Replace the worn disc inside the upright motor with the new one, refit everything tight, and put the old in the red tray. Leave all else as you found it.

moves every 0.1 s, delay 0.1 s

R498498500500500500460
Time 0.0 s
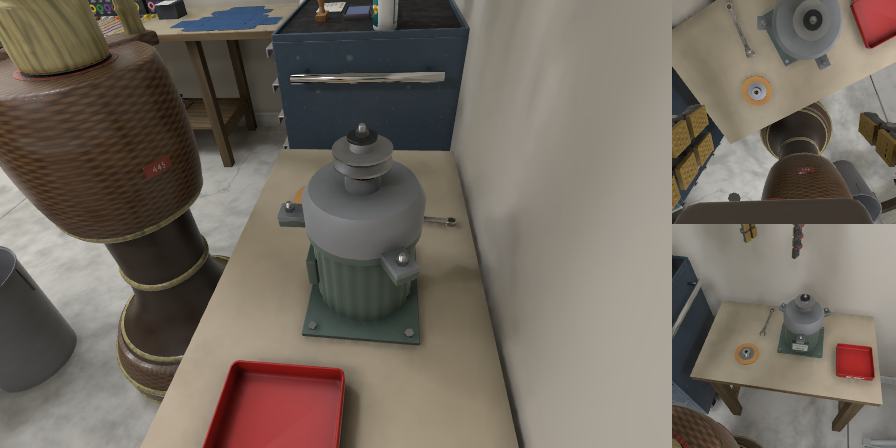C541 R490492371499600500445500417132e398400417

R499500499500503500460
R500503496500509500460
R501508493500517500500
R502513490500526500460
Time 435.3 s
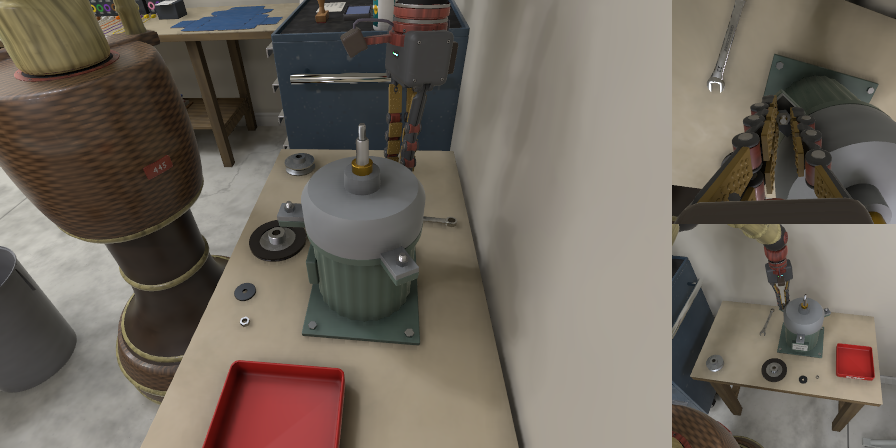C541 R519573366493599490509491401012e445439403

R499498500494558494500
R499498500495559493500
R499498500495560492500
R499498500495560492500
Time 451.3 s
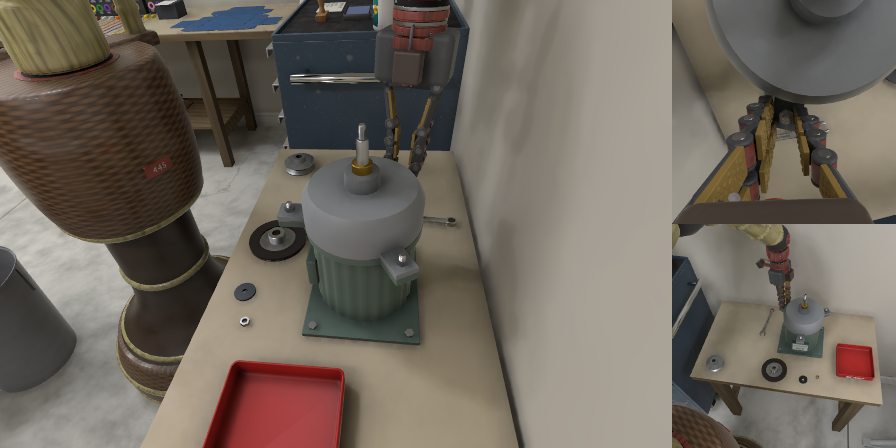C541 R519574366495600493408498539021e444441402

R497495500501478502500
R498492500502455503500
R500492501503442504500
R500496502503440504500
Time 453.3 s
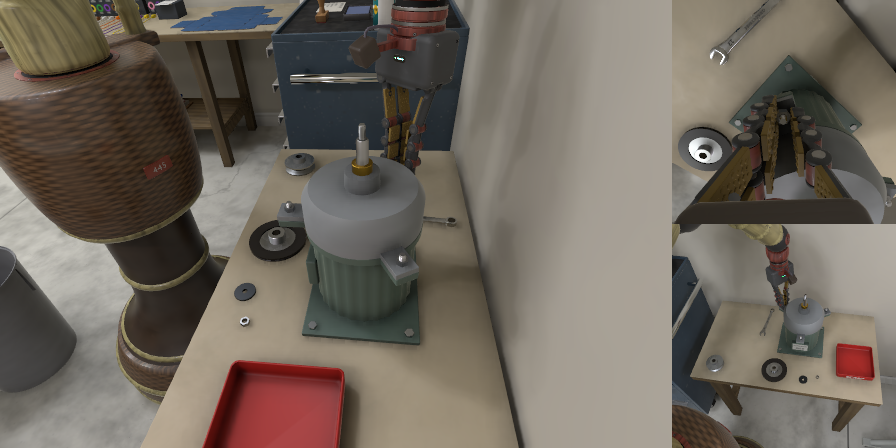C541 R519574366495600493560498420012e444440402

R499498500494556497497
R499498500492558496505
R499498500492558495500
R499499500494559494500
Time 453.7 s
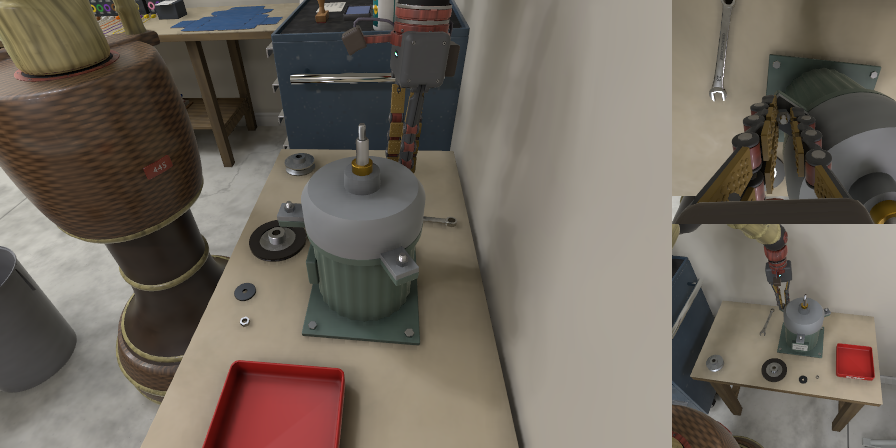C541 R518574366492599490493489401012e445441403

R499499500495560493500
R500499499495560493500
R500499499496560492500
R499499499497560491500
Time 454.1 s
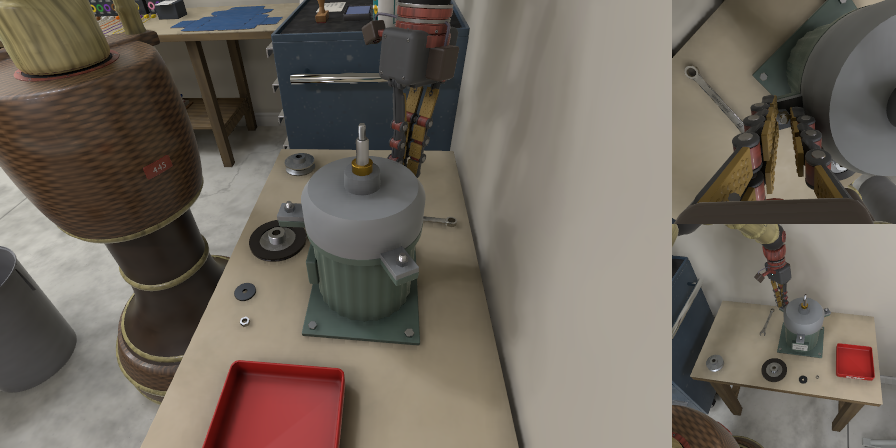C541 R518574366490599489414486451012e445442403

R499499499498560491500
R500499498499559492510
R500499498499541494508
R500499498499518497500
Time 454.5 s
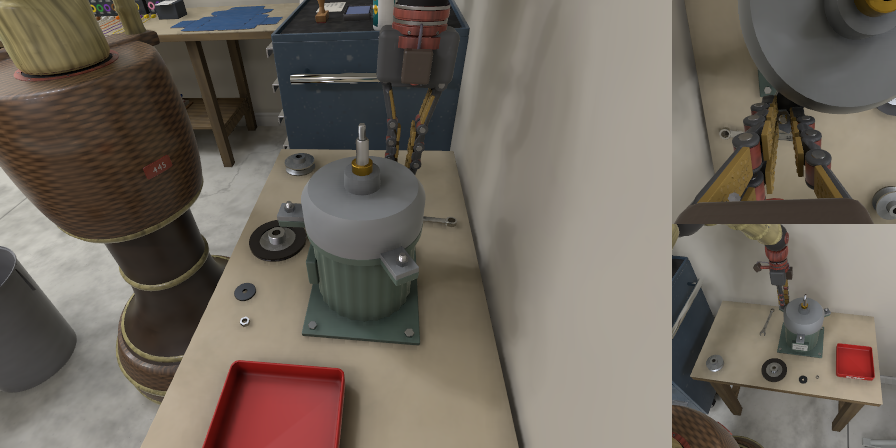C541 R518574366493600493403495524012e444441402

hold
hold
hold
R498499500500498499500
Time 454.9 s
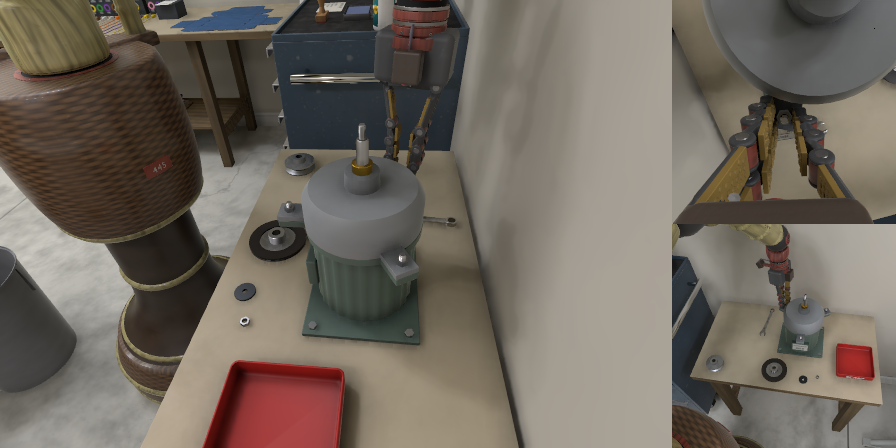C541 R519574366494600493408497539019e444441402

R497496500501480501500
R498492501502457503500
R500492501502443504500
R500495502503440504500
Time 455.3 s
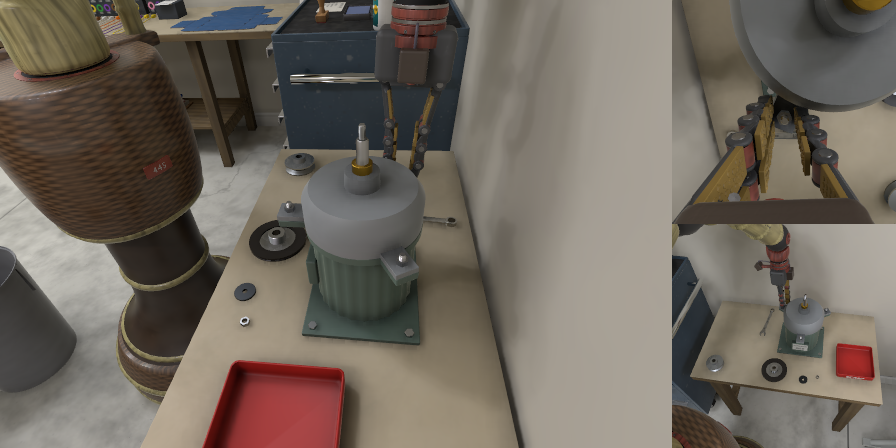C541 R519573366495600493401496511020e443440402

R499498501503440504500
R499498500503440504500
R499498500503440504500
R499498500503440504500
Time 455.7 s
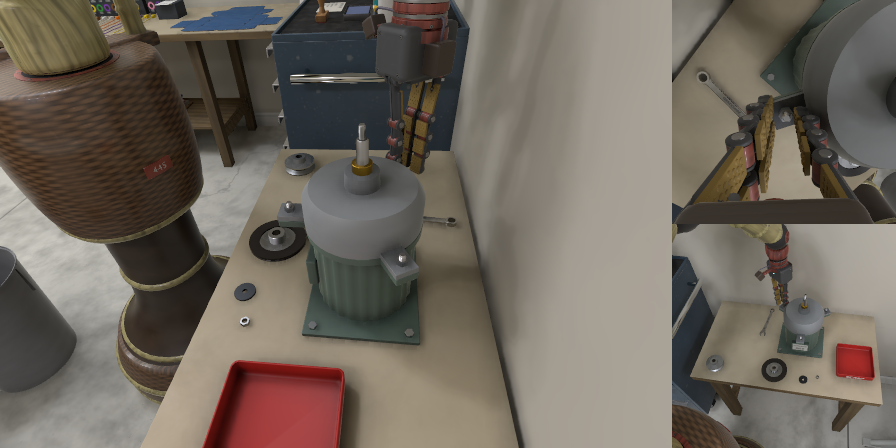C541 R519572366495600493428492431020e443439402

R498498499502440504500
R497498498502439504500
R497501498503439504500
R498505498503441504487
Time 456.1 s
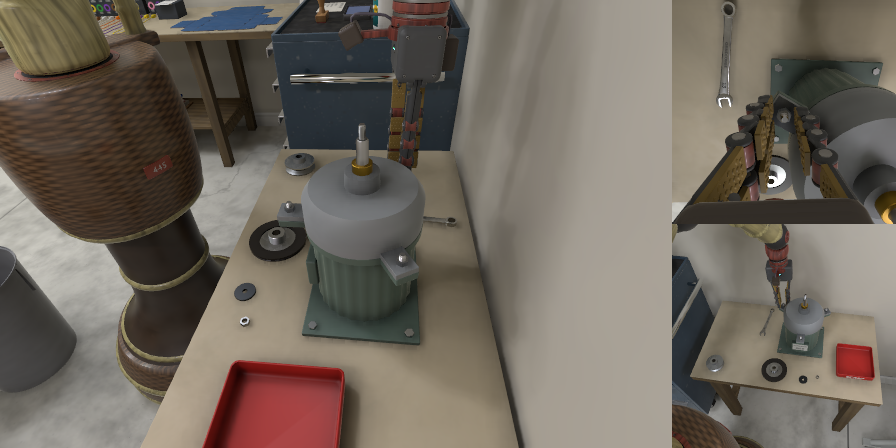C541 R519572366495600493507493400020e443439402

R498506499502460503500
R498502500500483501500
R498500500500496500500
hold
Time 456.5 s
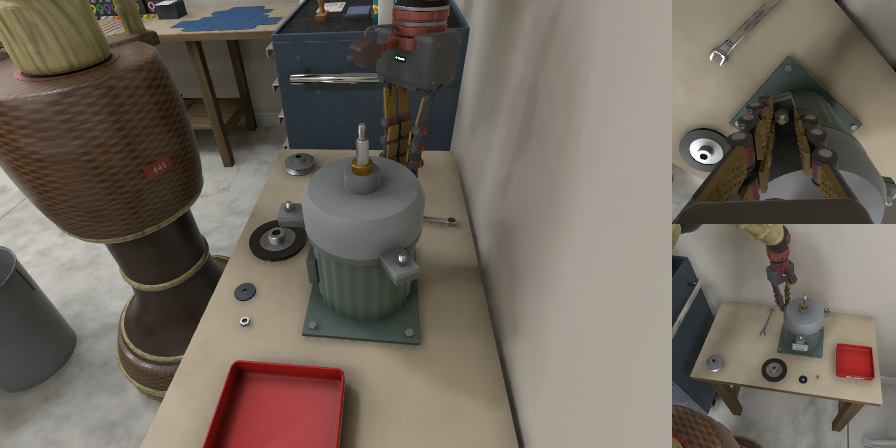C541 R519574366495600493560498420020e444440402

hold
R499499499
hold
hold
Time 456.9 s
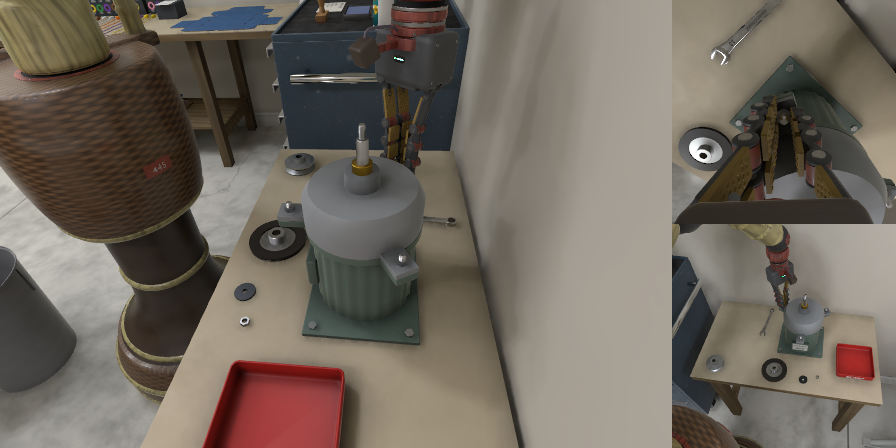C541 R518574366495600494561498421012e444440402

hold
hold
hold
hold
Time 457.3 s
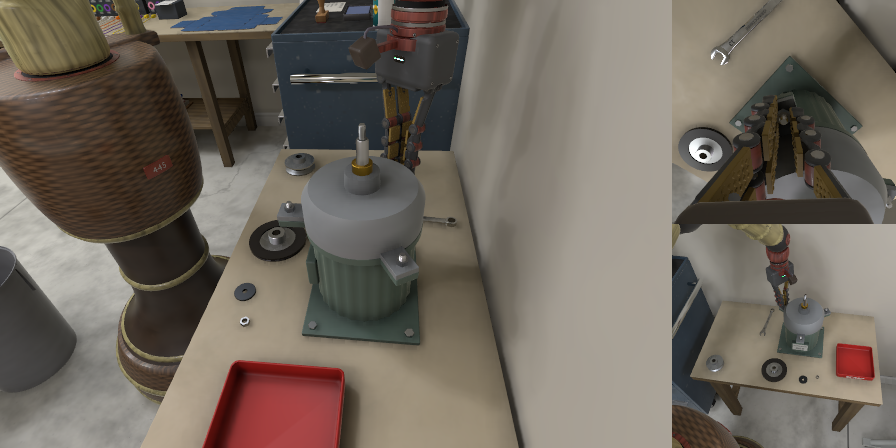C541 R518574366495600494561498421011e444440402

hold
R499498499496508501500
R499498500493517502500
R499498500493530500500
R499499500494538497500
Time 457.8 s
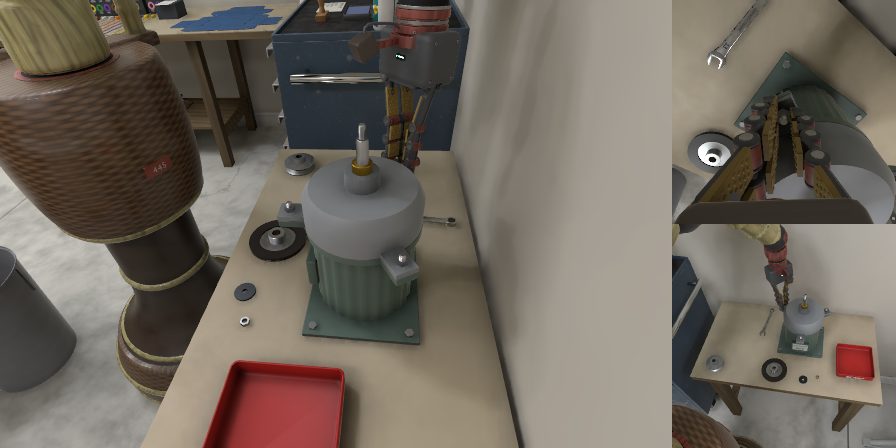C541 R519574366492599490548495412011e445441403

R499499499496533497500
R499499499497523498500
R499499499497517498500
R499499499497516498500
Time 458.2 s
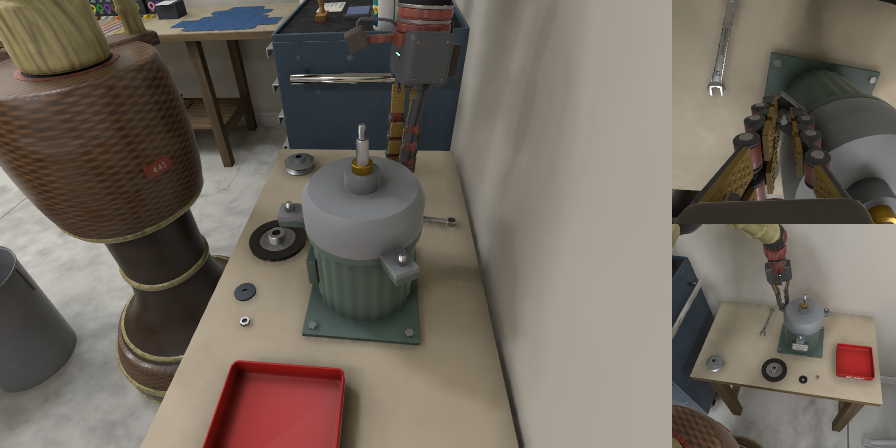C541 R519574366491599490507491401011e446441403

R499499499497516498500
R499499499497518498500
R499499499496528497500
R499499499496537496500
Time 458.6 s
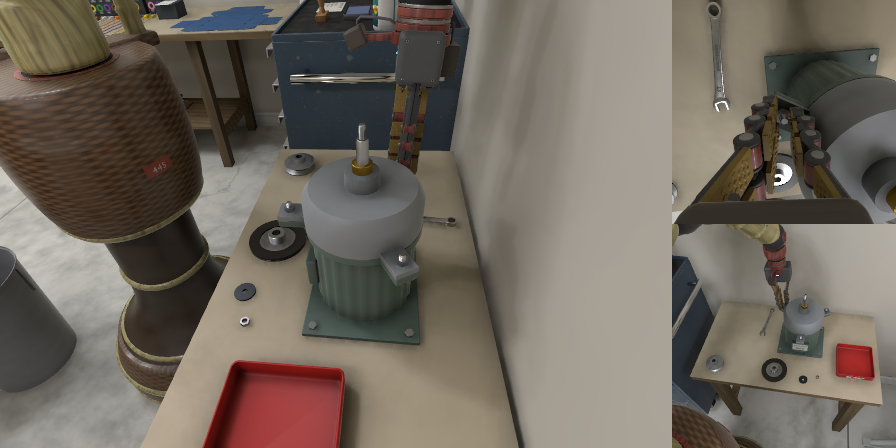C541 R519574366491599489481488403011e446441403

R499499499496532496500
R499499499497522497500
R499499499497517497500
R499499499498516497500
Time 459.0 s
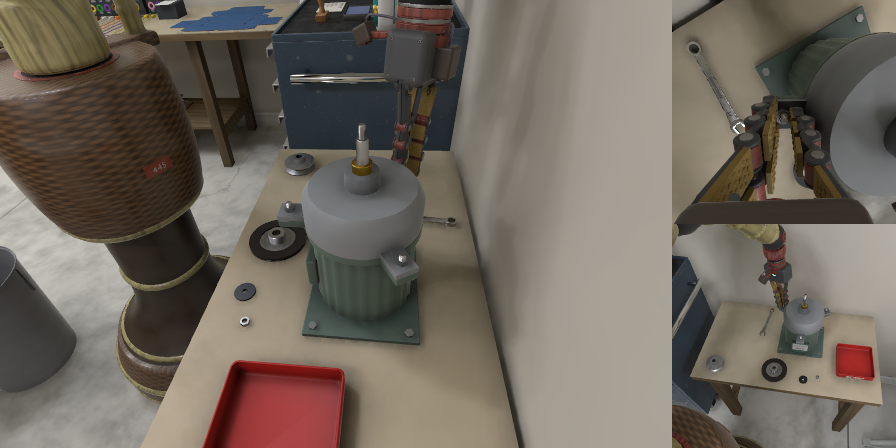C541 R518574366491599489441486421011e445442403

R499499499498515498500
R499499499498517498500
R499499499497528496500
R499499499496538495500
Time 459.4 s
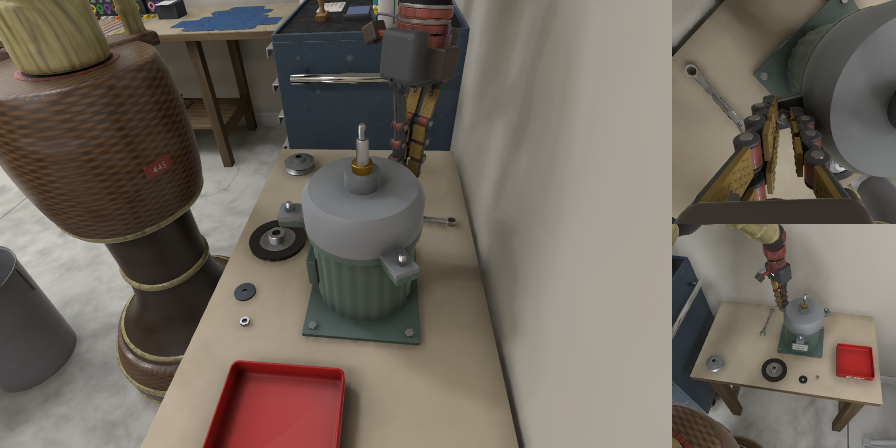C541 R518574366490599489424486436011e445442403

R499499499497534495500
R499499499498525496500
R499499499498520496500
R499499499499519496500
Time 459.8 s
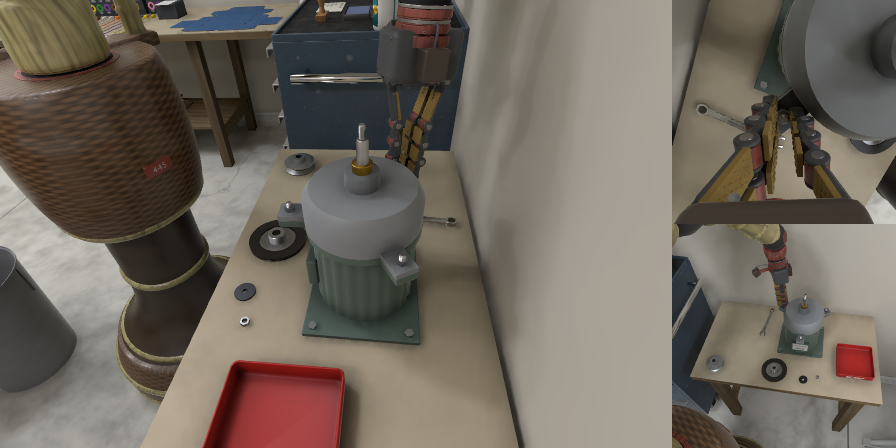C541 R518574366491599490404489476011e445442403

R499499499500519495500
R499499498500520496500
R499499498500520496500
R499499498500519497500
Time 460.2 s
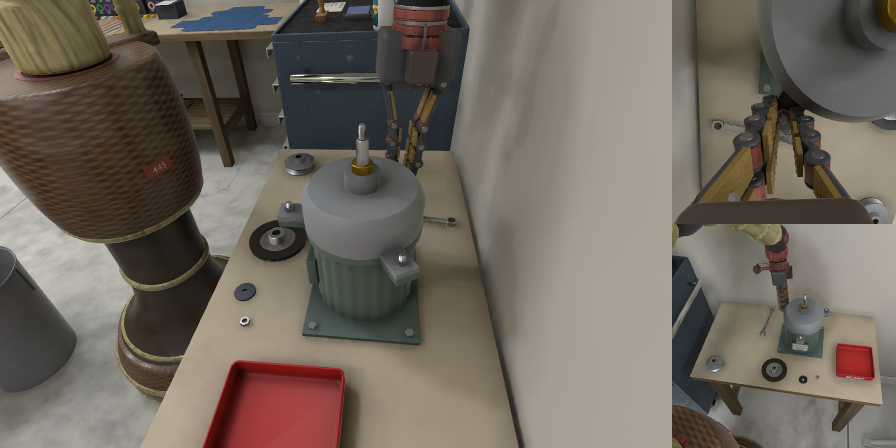C541 R518574366493599493400493503011e444441402

R499499498500515497500
R500499498499510498500
R499498500500499500500
hold
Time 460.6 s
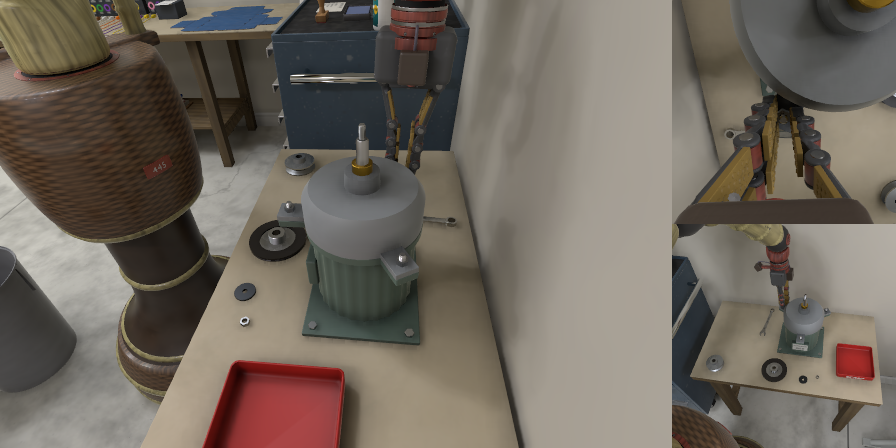C541 R518574366495600494402496519011e443441402

hold
hold
hold
R499498500499507499500
R499498500499514499500
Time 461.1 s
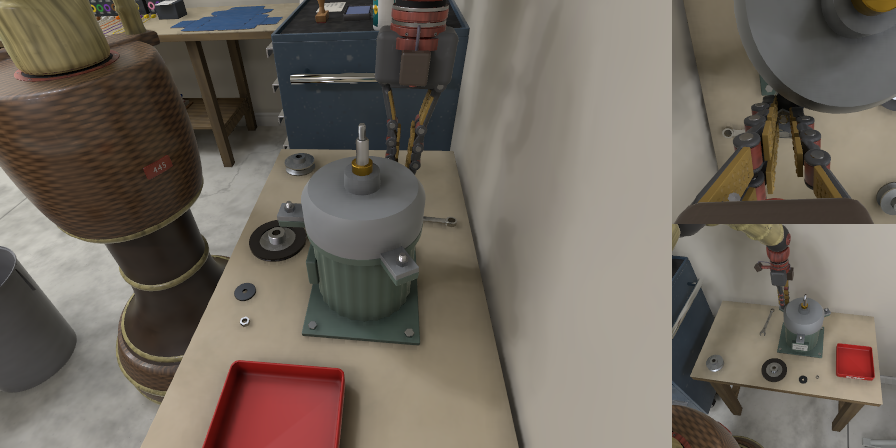C541 R518574366494600494401495516011e444441402

R499498499499512499500
hold
hold
R499498499500502500510
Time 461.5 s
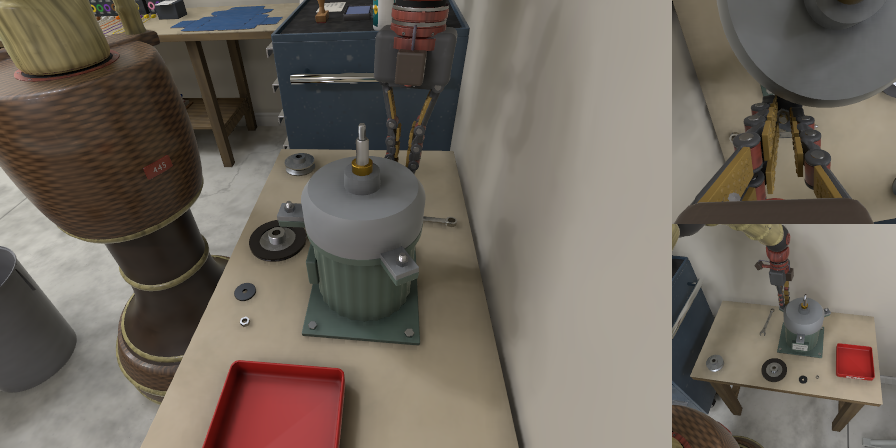C541 R518574366494600494404496528011e444441402

R499498499500502500508
hold
hold
hold
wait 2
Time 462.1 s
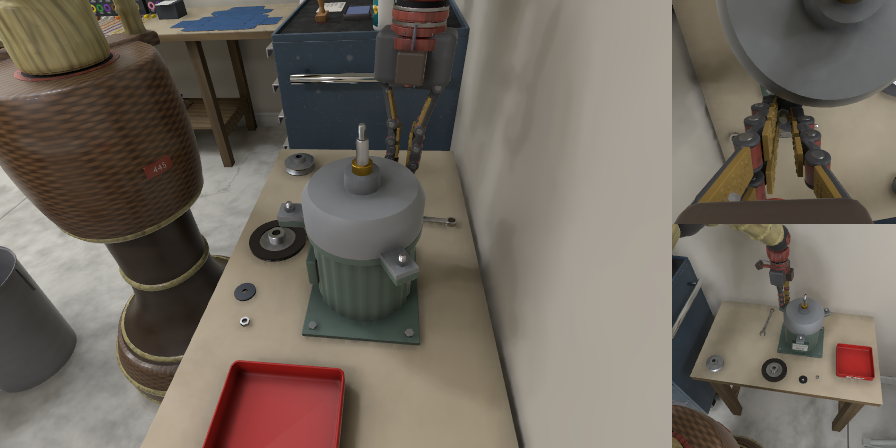C541 R518574366494600494404496528011e444441402

hold
hold
hold
hold
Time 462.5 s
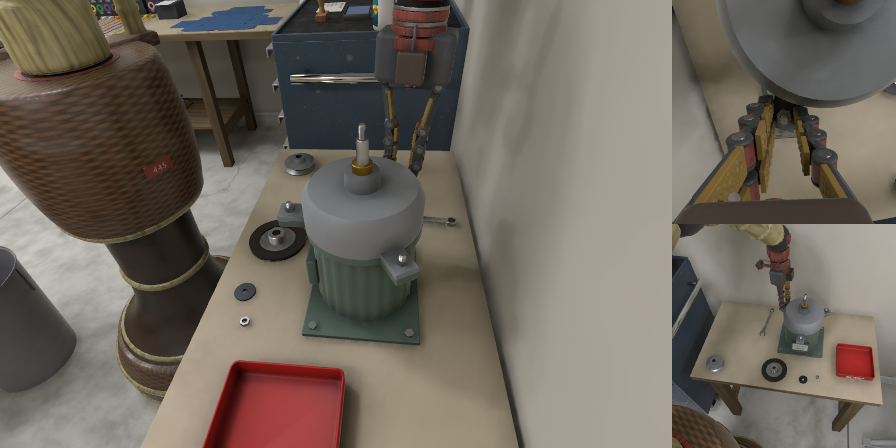C541 R518574366494600494405496529019e444441402

R498499501
hold
hold
hold
R499491501
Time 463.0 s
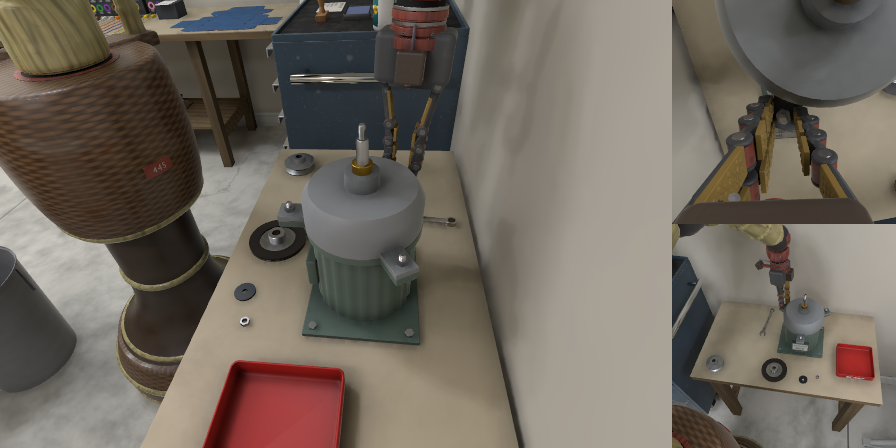C541 R518574366494600494405496530019e444441402

R500483503
R501480510500499499500
R496485518500498500540
R486492528501494500540
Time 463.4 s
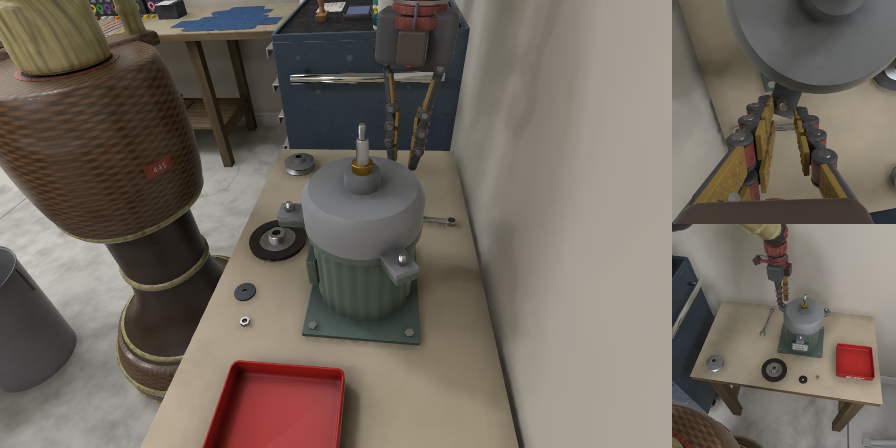C541 R519568369495600494404497529019e442438404

R476498536501491500540
R466507543502489500540
R462514548502487500540
R461520549502486500540
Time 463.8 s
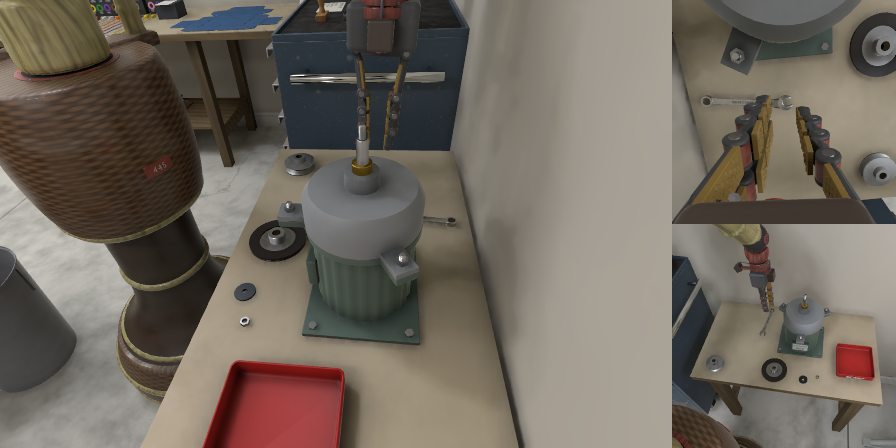C541 R508569385496600495401497516027e436431411

R462523548502487499540
R463524548503487499540
R462524548503487500540
R462523548502487500500
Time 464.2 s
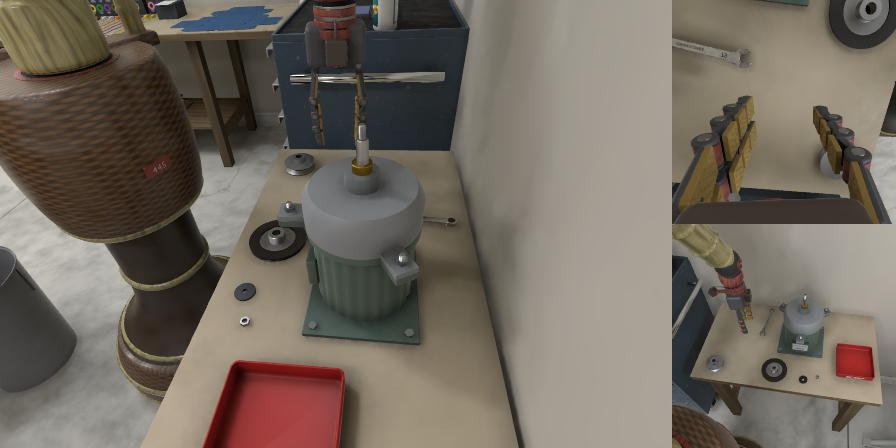C541 R493579406498600496400498496062e431427420

R462523548502487499500
R463523548502486499500
R463524547502487500500
R468524541502489500500
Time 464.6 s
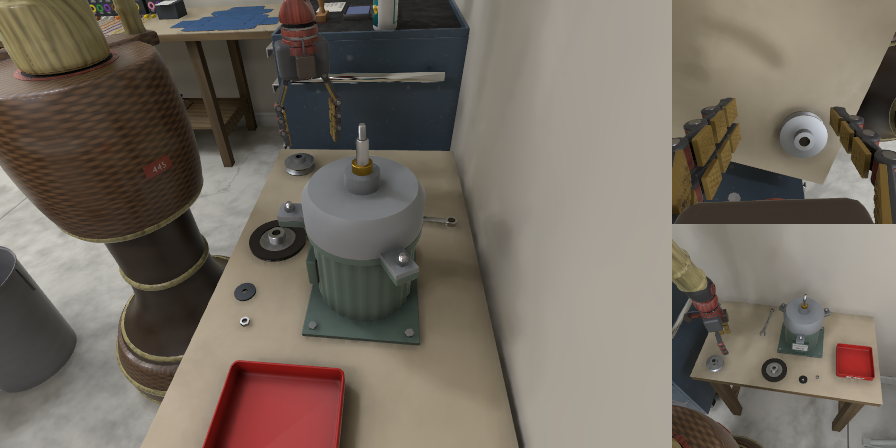C541 R478590426499600498403499476088e428428429

R475524532502491499500
R485522518502495499500
R492519508501498500500
R498511502
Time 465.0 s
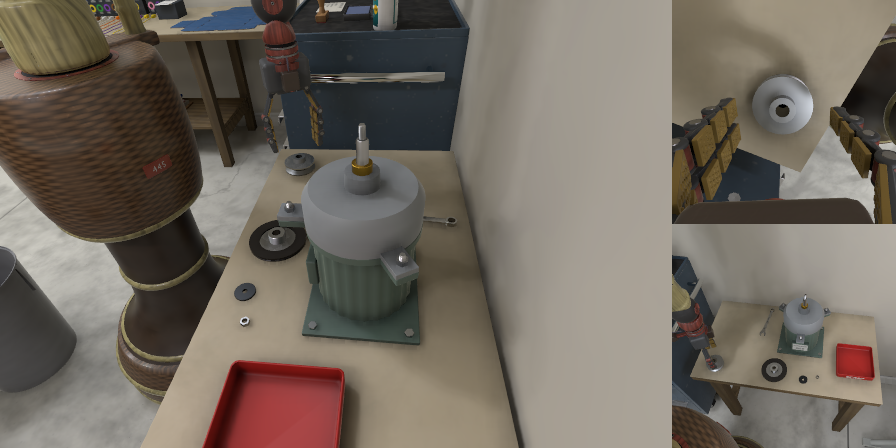C541 R469600437500600499406500466088e430432436

hold
hold
hold
hold
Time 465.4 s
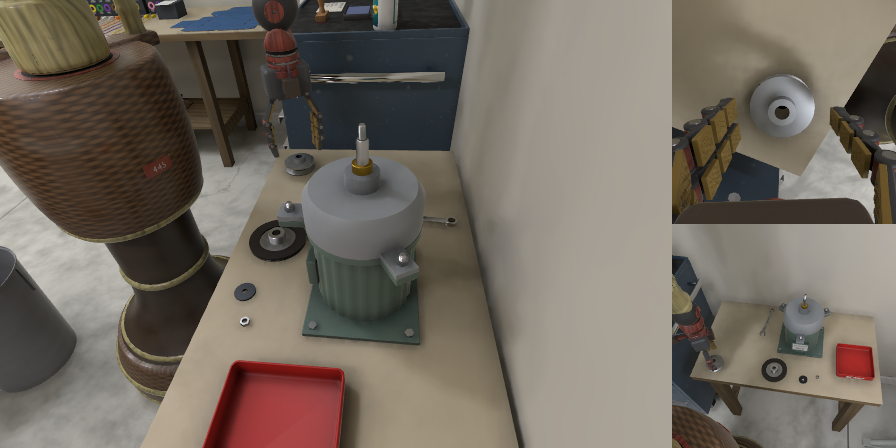C541 R469602438500600499406500466088e432435437

R499504500
R499511500
R499518501
R500521501
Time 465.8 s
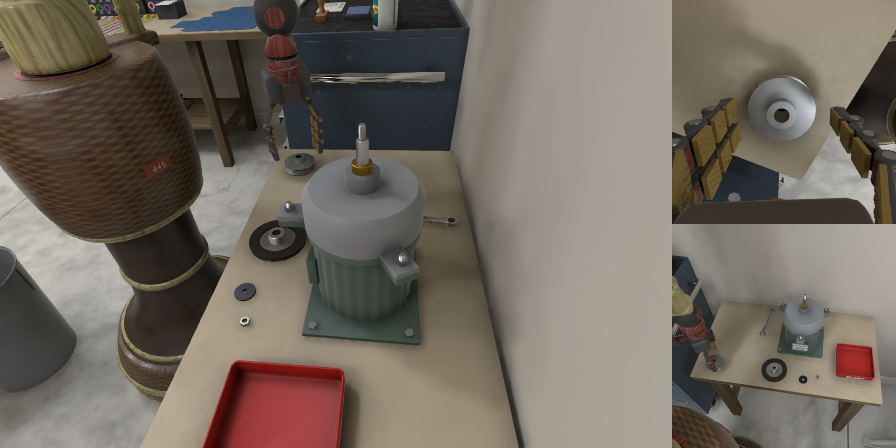C541 R469605438500600499406500466088e433436437

R499518500
R498512500
hold
hold
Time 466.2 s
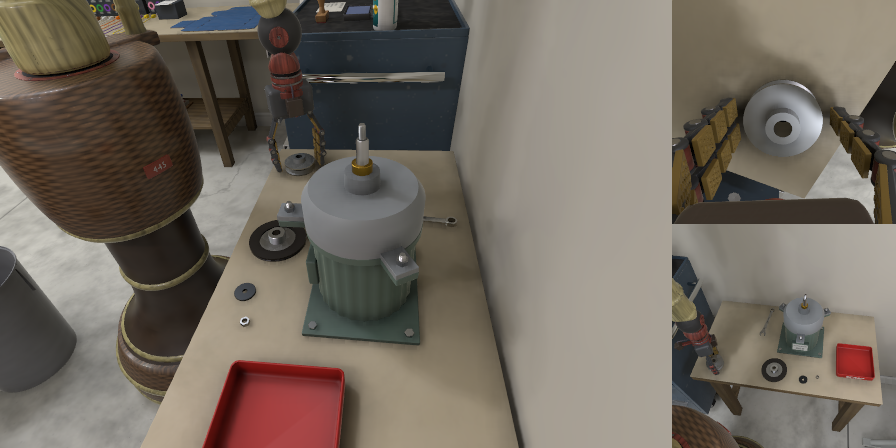C541 R469613438500600499406499466088e438443437

R499498499
R499499499501500500478
hold
R499498500
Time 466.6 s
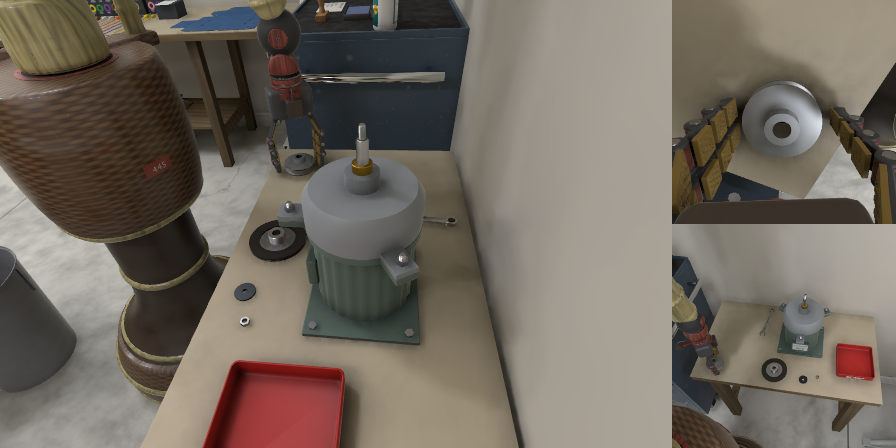C541 R469613438500600500406500466088e438443437

hold
hold
hold
hold
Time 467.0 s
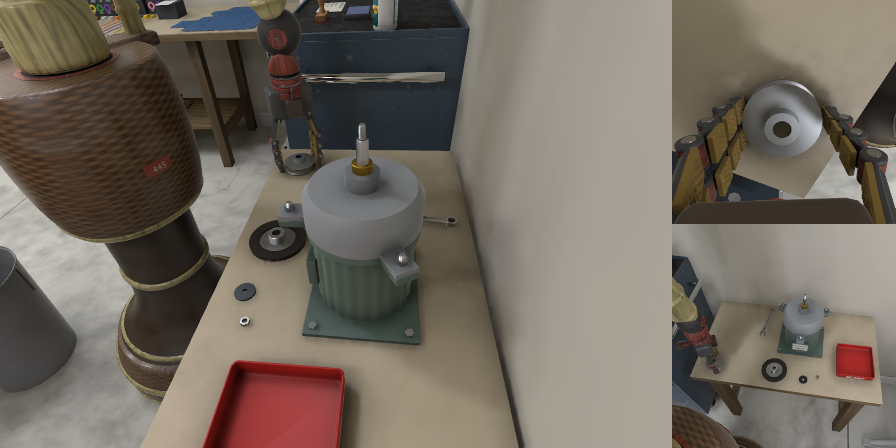C541 R469613438500600500406500466070e438443437

hold
hold
R499499500500500500495
hold
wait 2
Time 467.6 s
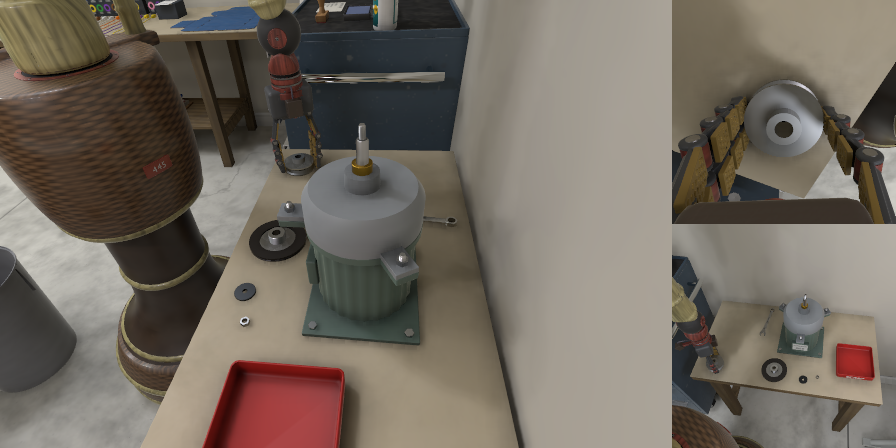C541 R469613438500600500406500466069e438443437

hold
hold
R499490499
R500481496
R505472487
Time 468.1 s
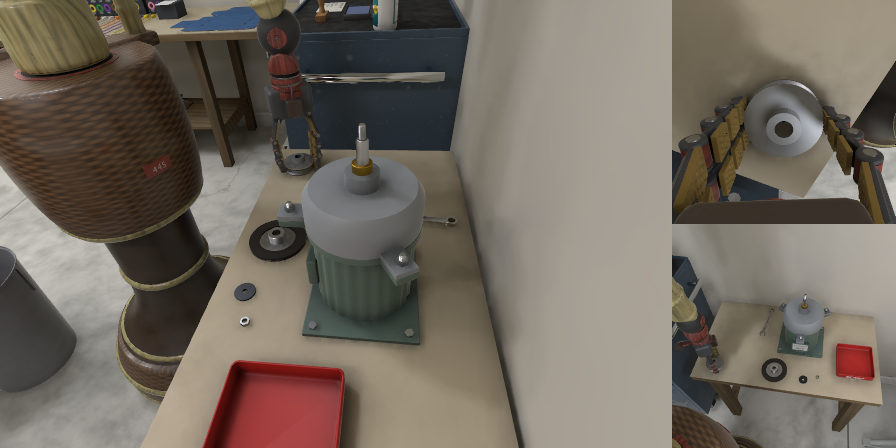C541 R469611438500600500406500466069e436440436

R507468476
R511464467
R513463463499500500500
R514463461
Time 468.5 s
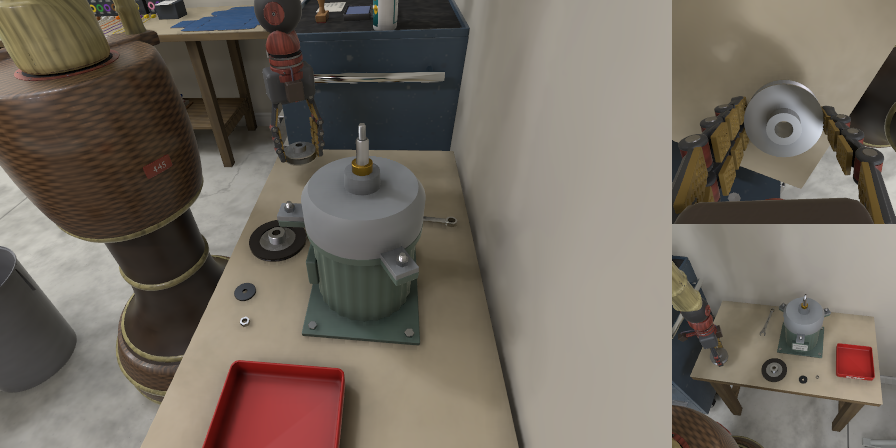C541 R472600429500600501406500466069e432433431

R513462461
R514462461
R514462461
R514462461
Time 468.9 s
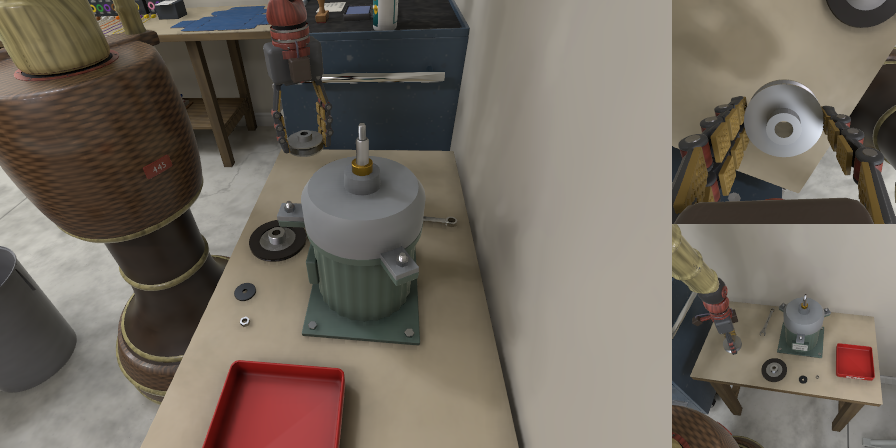C541 R478585413500600500406500466069e425425423

R514462461
R513462461
R513462461
R514462461
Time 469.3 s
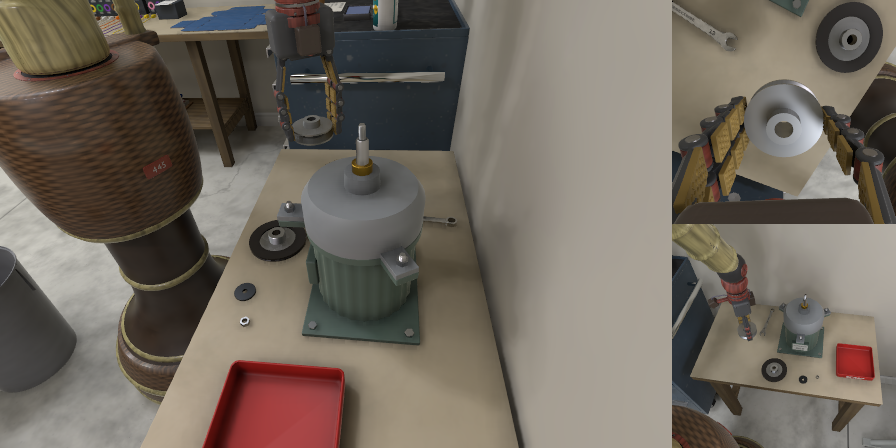C541 R484570397500600500406500466069e420419417

R514462461
R513463461
R513463462
R513462462
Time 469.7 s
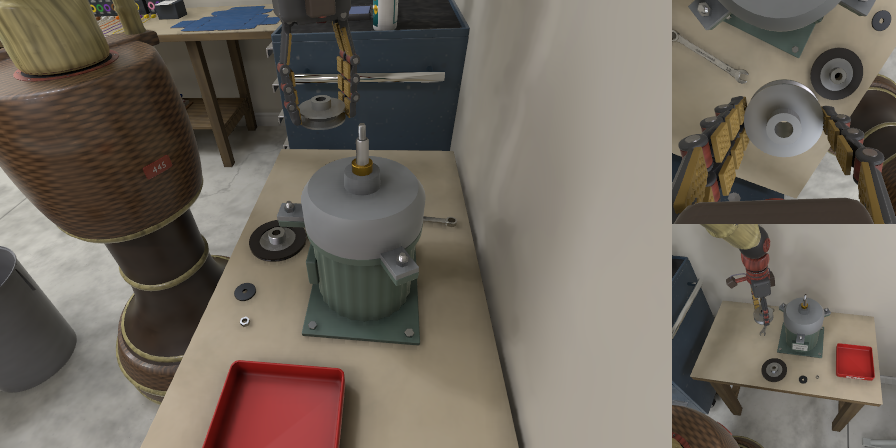C541 R490555381500600500406500466069e417416412

R513462462
R511466465
R511470468
R510481470
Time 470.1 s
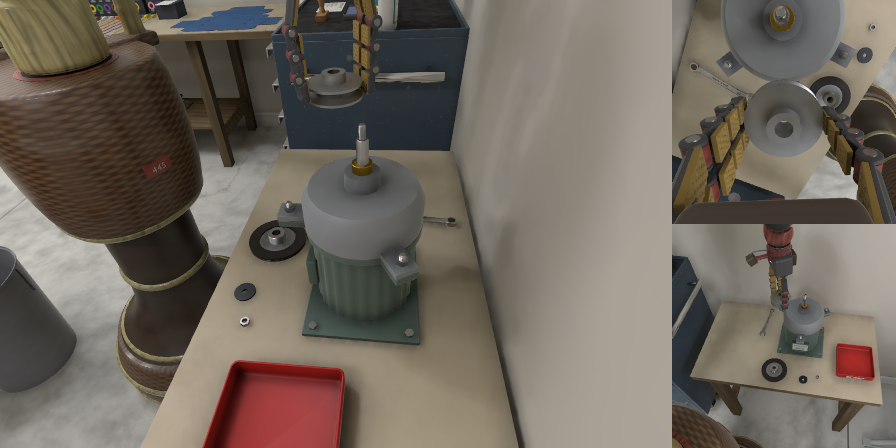C541 R496540365500600500406500466069e416415407

R510491470
R510500468
R511503468
R507507476
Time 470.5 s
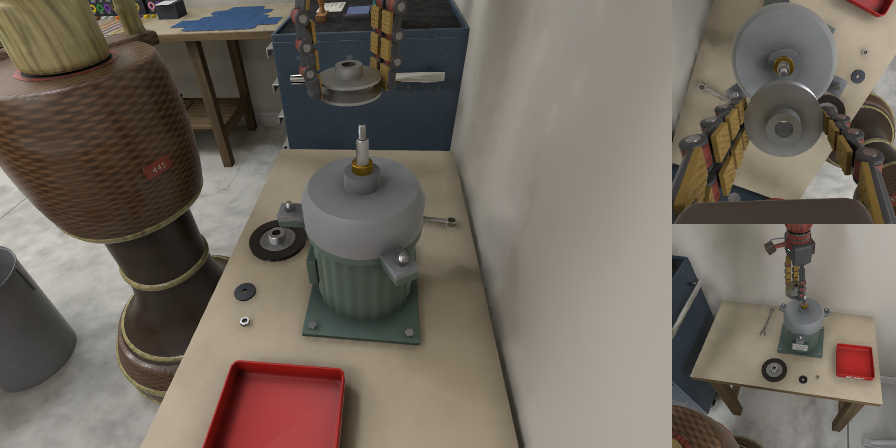C541 R501536353500600500406500466069e420418401

R503510487
R500505496
hold
hold
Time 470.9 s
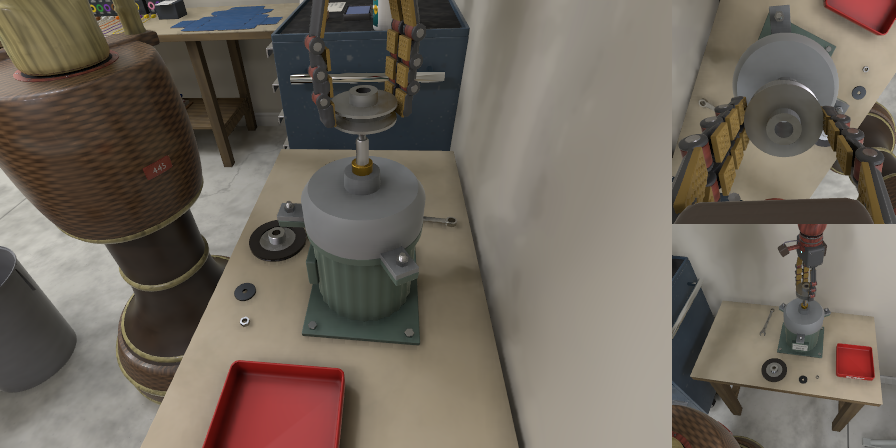C541 R503540346500600500406500466069e424422396

hold
R499505499
R499511499
R498514499
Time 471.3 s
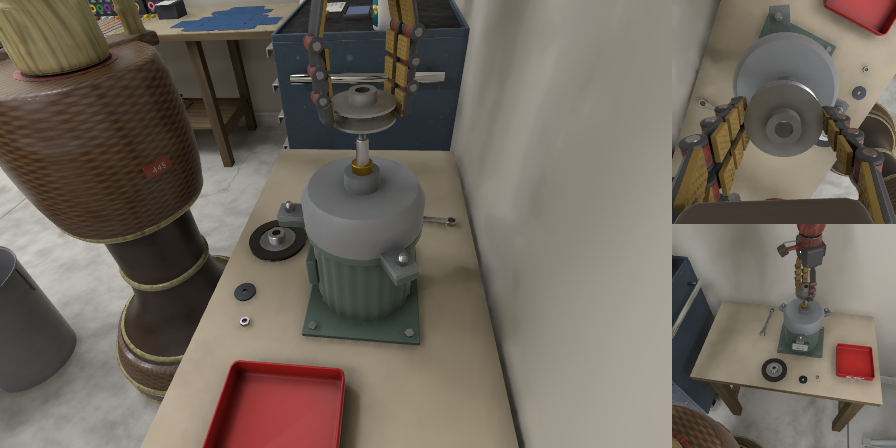C541 R503540346500600500406500466069e424422396

R498512500
R498509500
R498506500
hold
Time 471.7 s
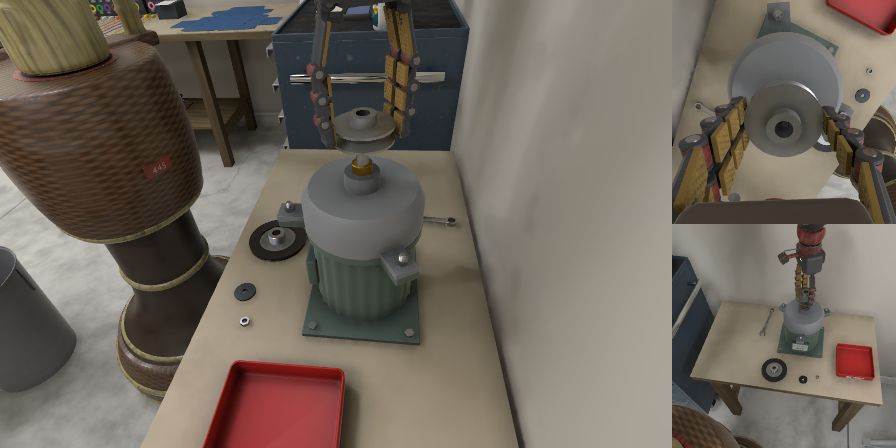C541 R503546346500600500406500466069e425424395

hold
hold
R499503500
R499508500
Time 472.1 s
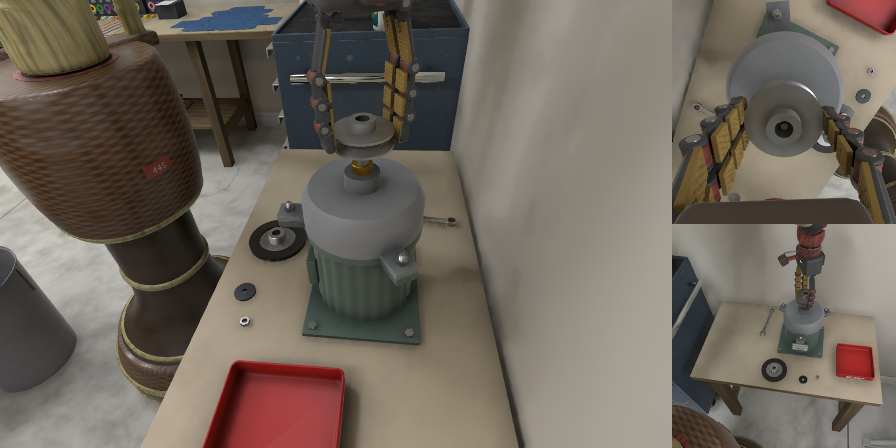C541 R503548346500600500406500466069e426425395

R499512500
R499511499
R499508499
R499505499
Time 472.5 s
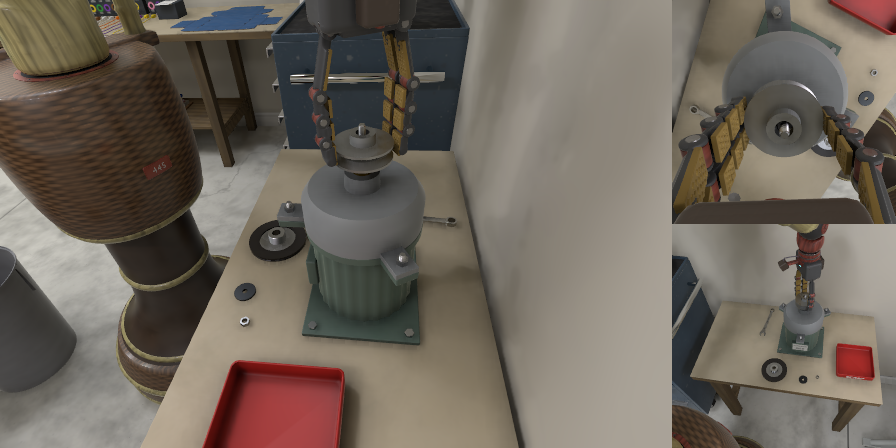C541 R503552346500600500406500466069e427427394

R499502500
hold
hold
R499498500
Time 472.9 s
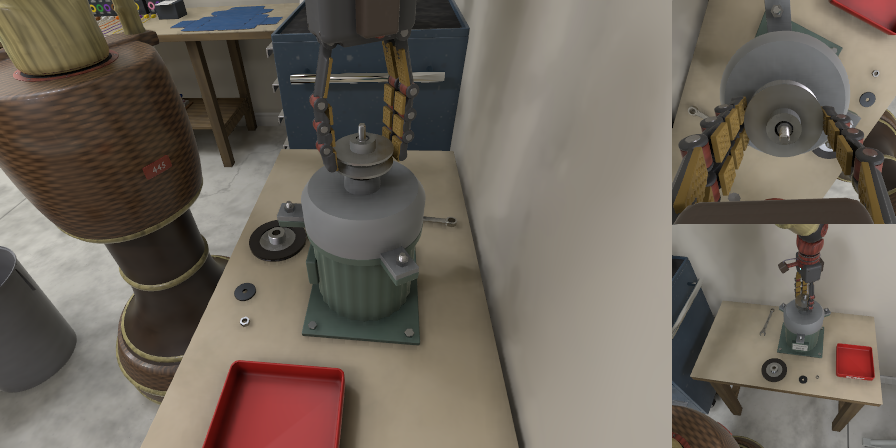C541 R503554346500600500406500466069e428427394

hold
hold
hold
R498498500
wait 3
R498498500500500500519
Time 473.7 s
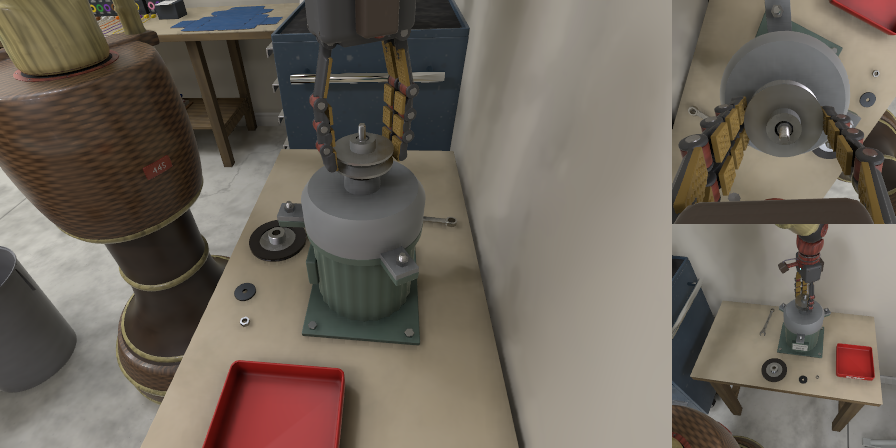C541 R503554346500600500406500466069e428427394

hold
hold
R499498500
hold
hold
